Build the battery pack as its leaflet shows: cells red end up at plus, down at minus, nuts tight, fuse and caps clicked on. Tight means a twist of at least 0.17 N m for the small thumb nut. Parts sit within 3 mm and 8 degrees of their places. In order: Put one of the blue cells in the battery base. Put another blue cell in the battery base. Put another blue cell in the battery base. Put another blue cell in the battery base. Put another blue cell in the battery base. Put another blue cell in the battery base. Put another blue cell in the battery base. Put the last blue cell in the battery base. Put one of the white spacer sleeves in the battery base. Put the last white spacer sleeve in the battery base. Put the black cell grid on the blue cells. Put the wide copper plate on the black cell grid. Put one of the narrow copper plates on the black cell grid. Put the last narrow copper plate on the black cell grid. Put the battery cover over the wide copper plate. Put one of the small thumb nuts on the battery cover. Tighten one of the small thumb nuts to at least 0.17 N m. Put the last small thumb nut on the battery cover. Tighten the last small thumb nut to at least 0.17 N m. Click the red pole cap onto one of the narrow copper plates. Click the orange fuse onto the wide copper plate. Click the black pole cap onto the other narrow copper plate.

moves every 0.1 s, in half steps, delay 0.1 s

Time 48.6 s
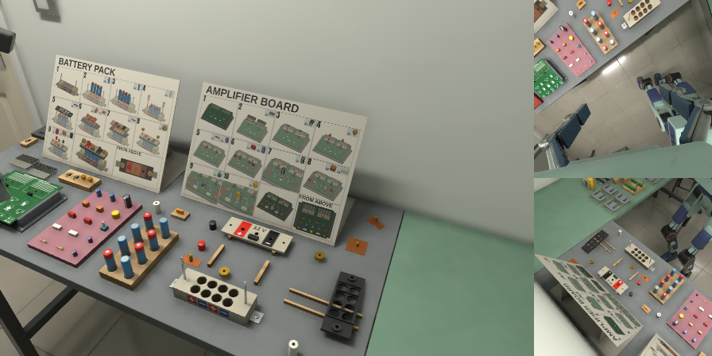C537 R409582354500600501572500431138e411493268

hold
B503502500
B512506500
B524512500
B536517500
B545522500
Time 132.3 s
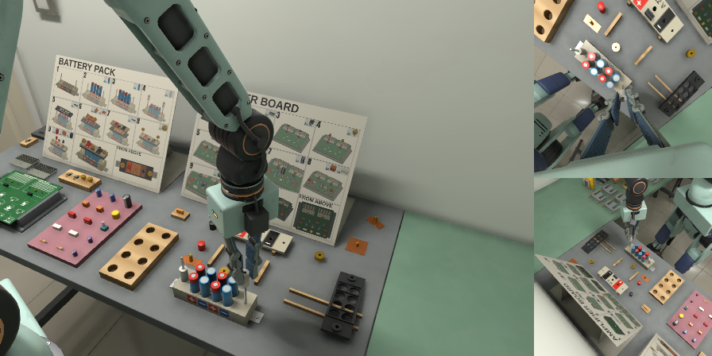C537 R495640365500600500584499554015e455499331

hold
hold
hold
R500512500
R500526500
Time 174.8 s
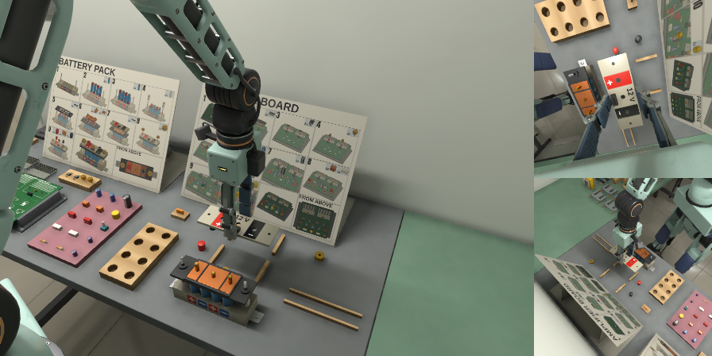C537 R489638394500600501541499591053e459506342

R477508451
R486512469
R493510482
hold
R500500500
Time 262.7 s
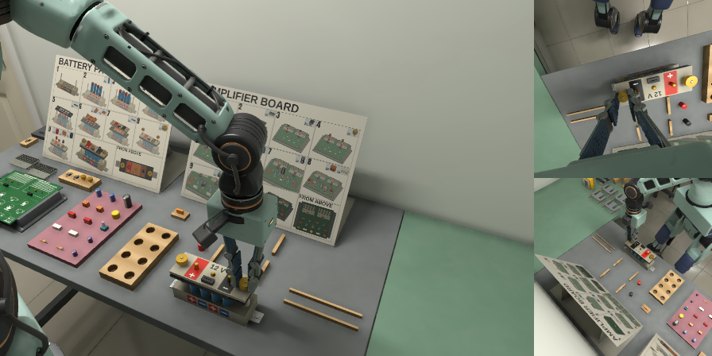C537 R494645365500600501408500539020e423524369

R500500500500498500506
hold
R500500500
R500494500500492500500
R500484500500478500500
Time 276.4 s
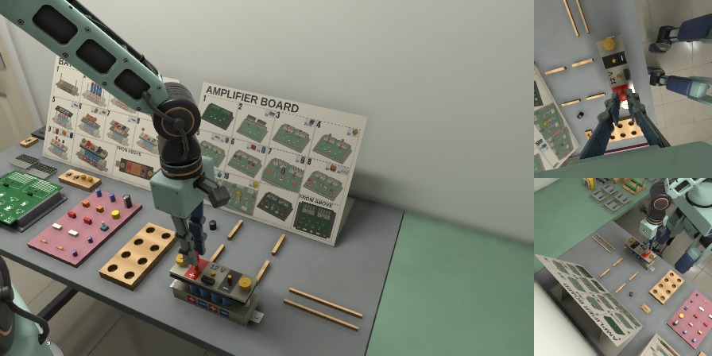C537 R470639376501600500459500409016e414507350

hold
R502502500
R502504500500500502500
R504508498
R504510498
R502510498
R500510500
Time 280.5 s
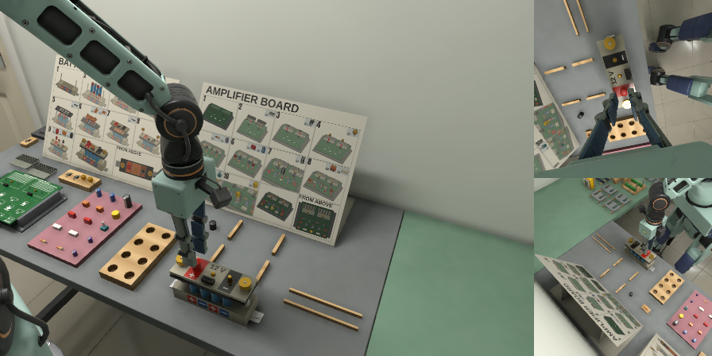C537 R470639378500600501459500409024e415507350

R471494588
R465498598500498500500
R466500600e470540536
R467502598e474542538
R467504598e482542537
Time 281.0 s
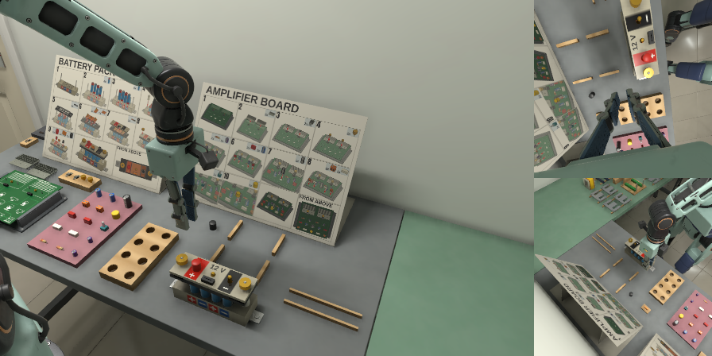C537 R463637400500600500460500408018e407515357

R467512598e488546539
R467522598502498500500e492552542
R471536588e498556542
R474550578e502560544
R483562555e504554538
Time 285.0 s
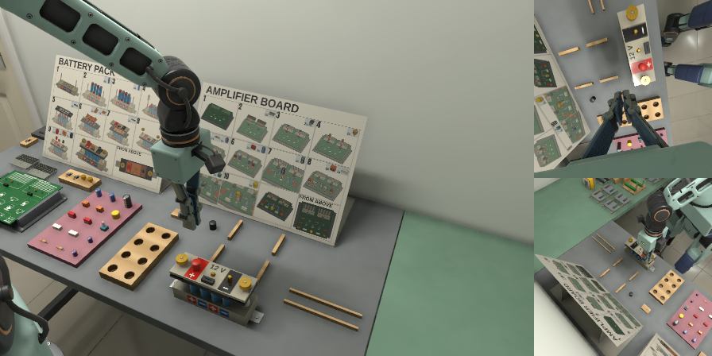C537 R468636391500600501459501409004e411510353

R533512412498500500500e533482482
R528516426
R519520453
R511520475
R503514490
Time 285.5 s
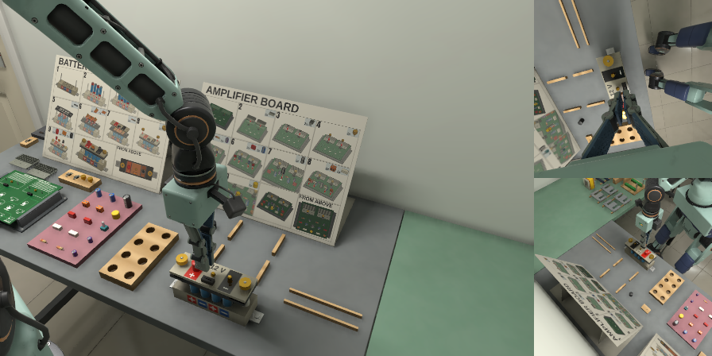C537 R476639370499600501459501409004e420505349

hold
hold
hold
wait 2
R502504500
R504508500
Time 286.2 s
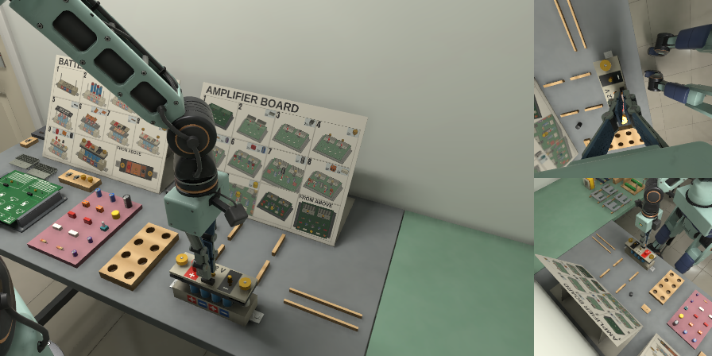C537 R477641368500600500459500409004e421506350

R504510498
R502510498
R500510500
R500510502
R500512502
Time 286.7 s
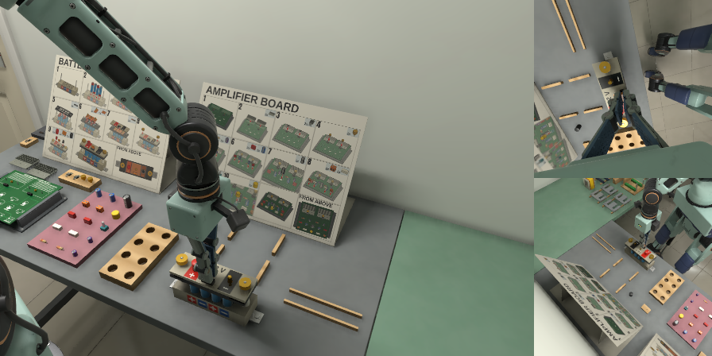C537 R477643368500600500459500409004e423507352

R500514500
R500514500
hold
hold
R500508500
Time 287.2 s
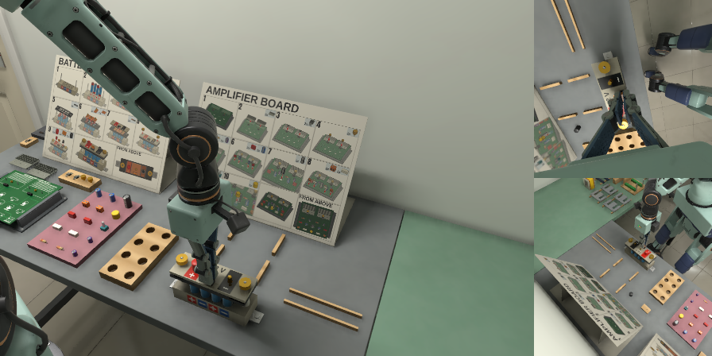C537 R477645368500600501459500409004e423508353

hold
hold
R500502500
R500498500
R500496500
hold
hold
R500500500
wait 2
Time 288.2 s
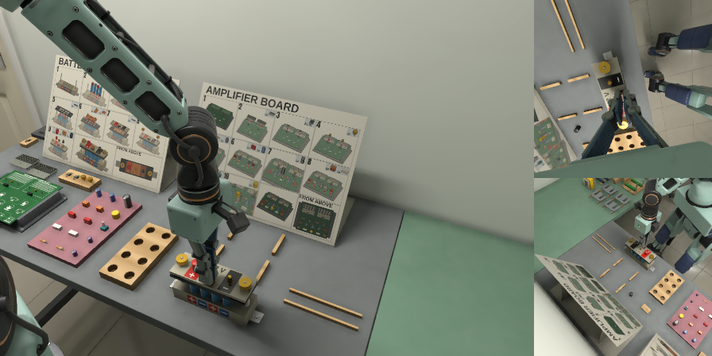C537 R477644368500600500459500409004e423508352

hold
R500500500500500500510
hold
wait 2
R500496500
R500482500
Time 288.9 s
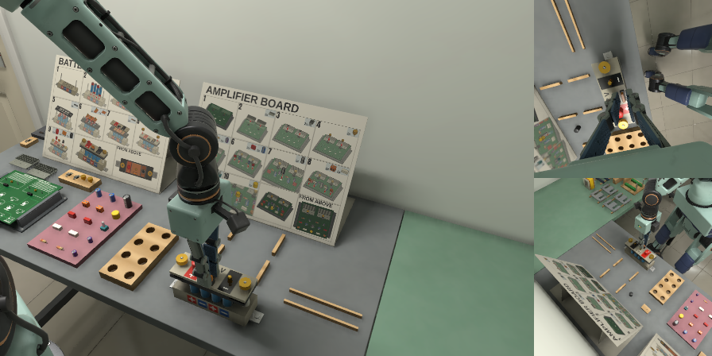C537 R477644368500600500459500409016e423508352

R498472508500500500512
R496476528
R495484554
R493492583
R492496601
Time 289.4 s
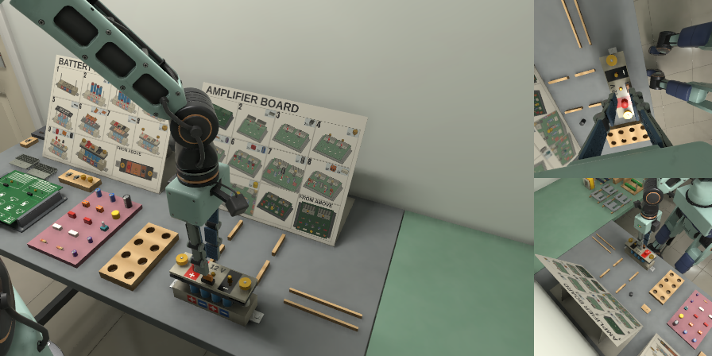C537 R477639374500600500459500409028e420507351

R490498611
R490502611e483546547
R490508609e489552549
R490518607e497554548
R492532603e503560552
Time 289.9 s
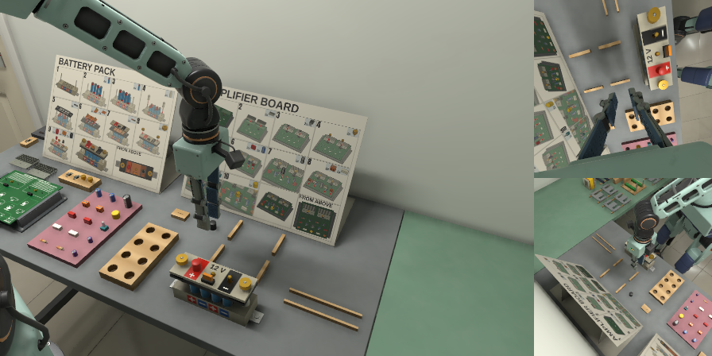C537 R474639403500600499459499409028e414519364

R493548589
R496564564
R498568540
R499556518
R500538506
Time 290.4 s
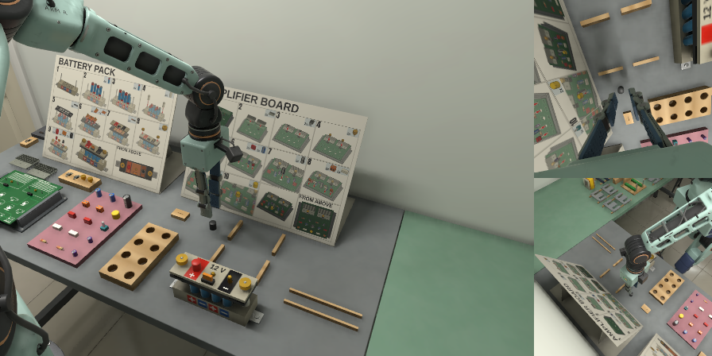C537 R472652424500600499459499409028e416535376

R502518500
hold
hold
R500514500
R500528500
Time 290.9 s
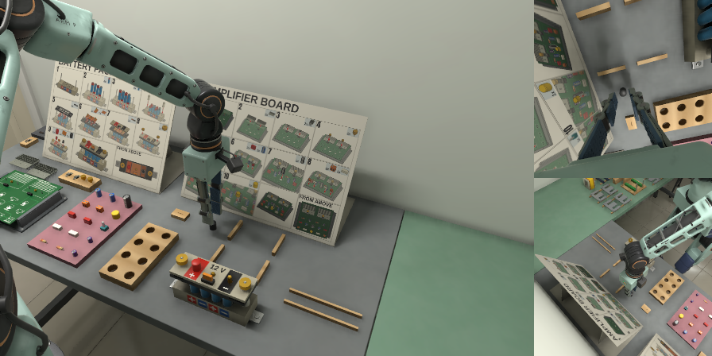C537 R472657425500600500459500409028e417538378

R502532498
R500524500
R500514500
R500504500
hold
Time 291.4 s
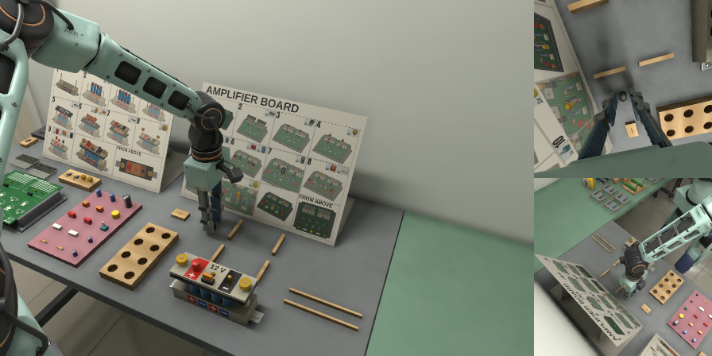C537 R472664424500600500459500409028e419541380

R500498500500500500472
hold
hold
hold
hold
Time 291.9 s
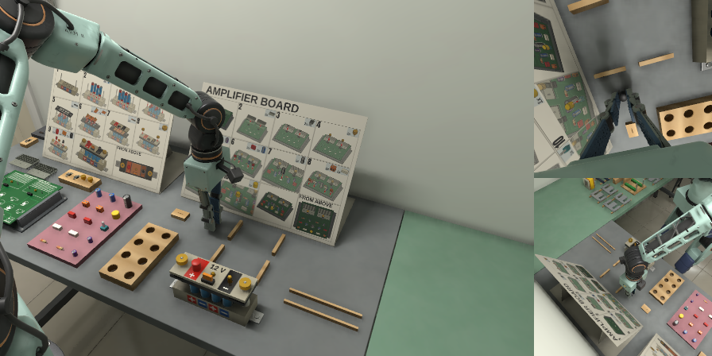C537 R472664424500600500459500409016e419541380

hold
R500496500
R500476500e492490494
R502452496e489474485
R503426486e490454472
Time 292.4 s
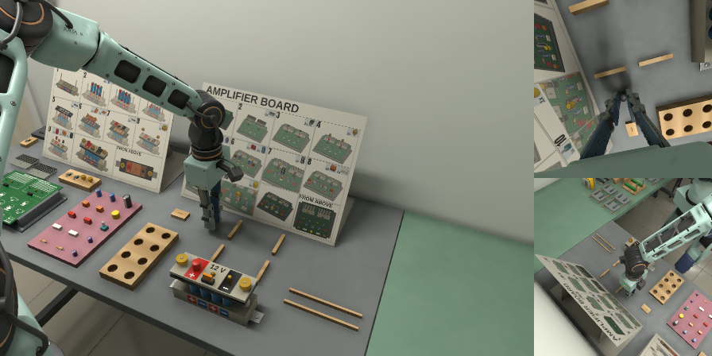C537 R472662424500600500459500409016e418540379

R506408472e490440463
R513412449e494434456
R518428429e497436454
R523448411e503440452
R524468400e510448455
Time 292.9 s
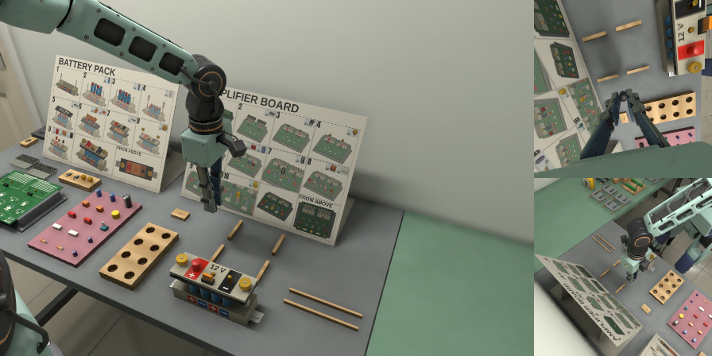C537 R475641414500600501459501409016e416524368

R528486396e516456461
R528494392e520462463
R528500392e524466465
R526504398e526470468
R523506415e525478477
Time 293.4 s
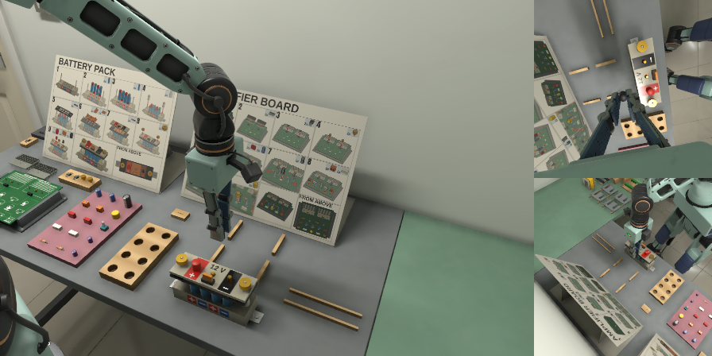C537 R482636386500600501459501409016e421511357

R518508429e521486483
R511510451e516494493
R507512476
R503510490
hold
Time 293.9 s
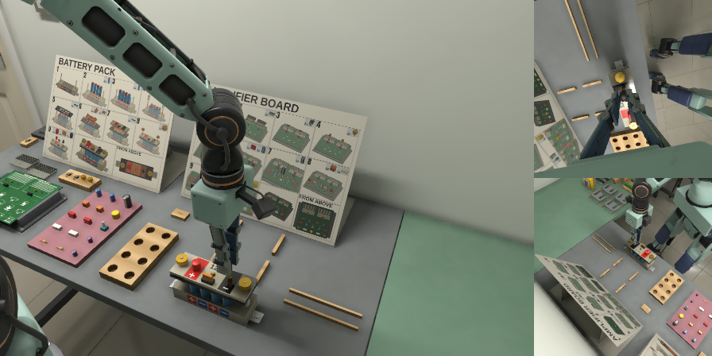C537 R487639369500600501459500409016e426508353

hold
hold
hold
R502502500
R502504500
R504508498
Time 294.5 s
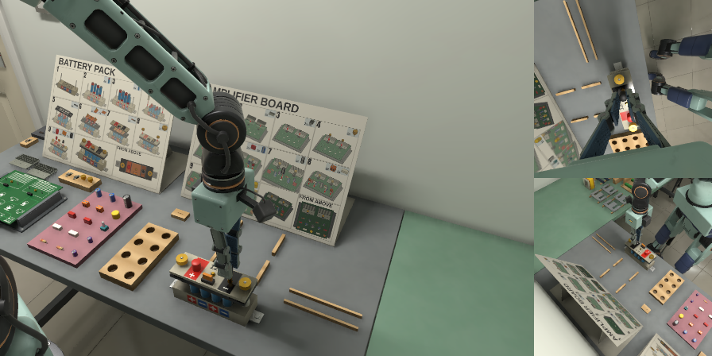C537 R487640369500600500459500409016e427508353

R504510498
R502510498
R500510500
R500512500
R500512500
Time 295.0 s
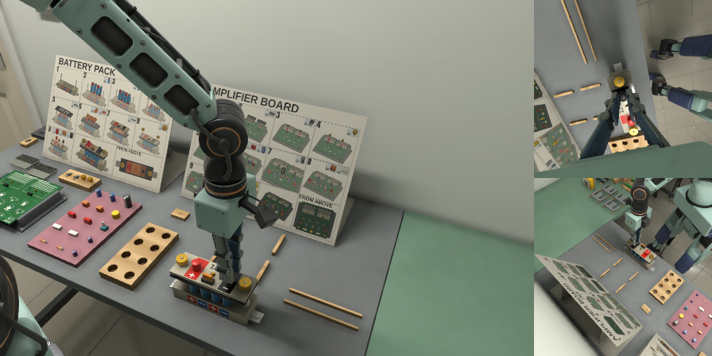C537 R488642369500600500459500409016e428509355

R500510500
R500510500
R500510500
R500510500
R500510500
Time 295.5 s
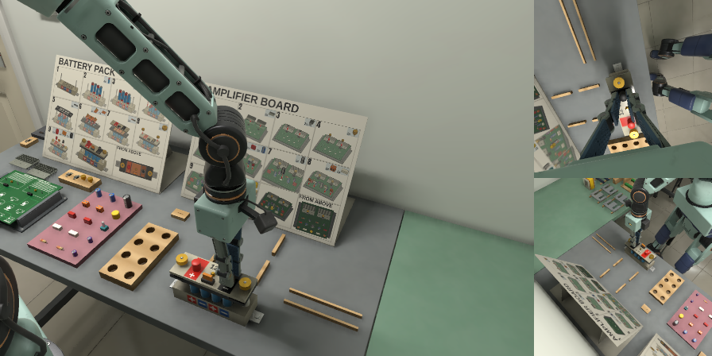C537 R487644369500600500459500409016e430510356

hold
R500510500500500500500
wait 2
R500506500
R500502500
R500498500
R500494500
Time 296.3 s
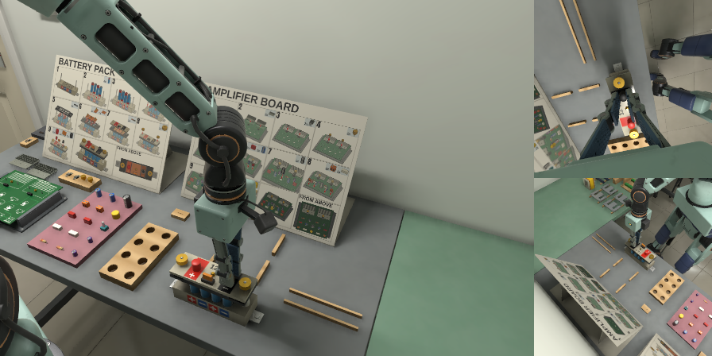C537 R487644369500600501459500409016e430510356

R500492500
hold
hold
R500500500
hold
hold
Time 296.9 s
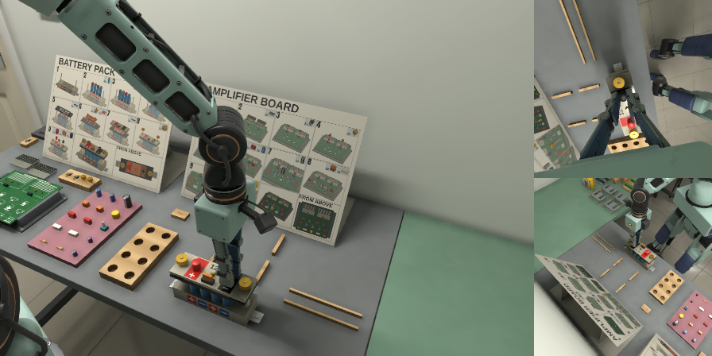C537 R487644369500600501459500409016e430510356

hold
R500500500500500500510
R500500500500500500508
hold
hold
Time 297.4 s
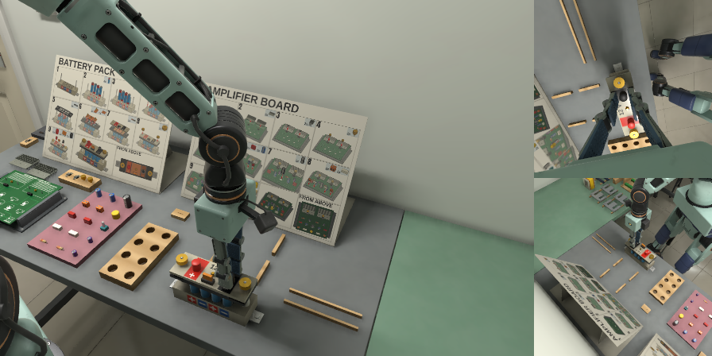C537 R487644369500600500459500409024e430510356

R498494498
R500474500
R500452502500500500540
R502432502500500500540
R502422500500500500540
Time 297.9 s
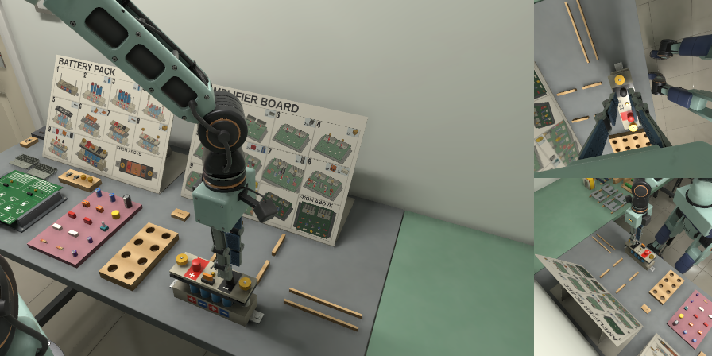C537 R487637369500600501459501409026e427507352

R502420502500500500540
R502428502500500500540e476480459
R502442504498500500540e482488473
R502460506498500500530e491494482
R506480508e498500498
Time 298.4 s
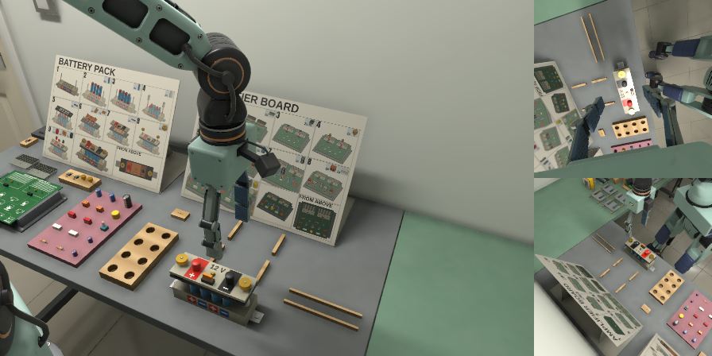C537 R488618369500600501459501409092e421500339

R507494510
hold
R502500502
hold
hold
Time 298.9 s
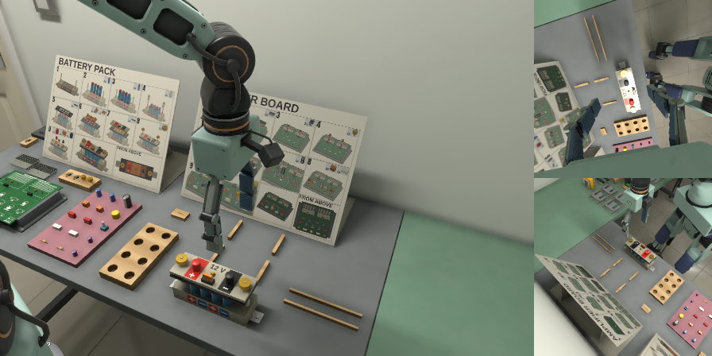C537 R489617371500600501459500409101e421500340

hold
hold
hold
hold
hold
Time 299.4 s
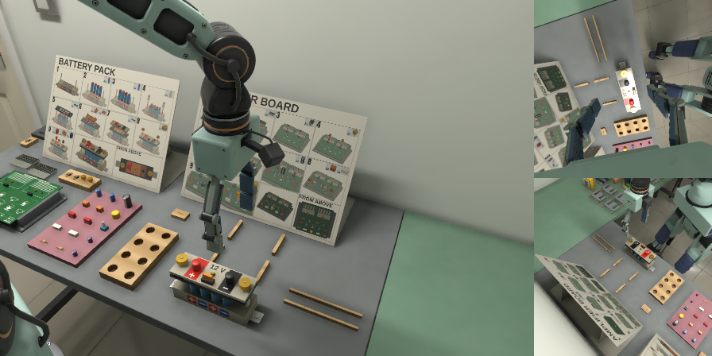C537 R489617371500600501459501409101e421500340

hold
hold
hold
hold
hold
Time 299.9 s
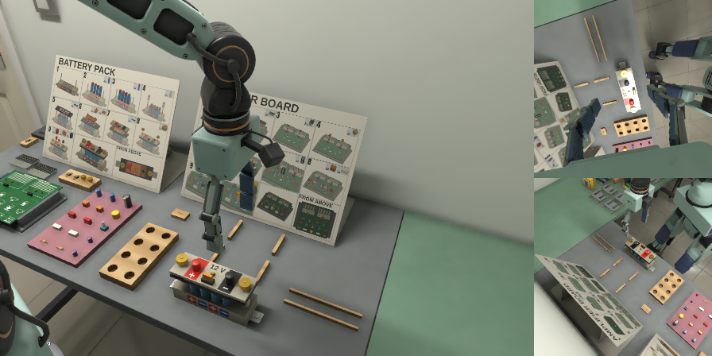C537 R489617371500600501459501409101e421500340

done
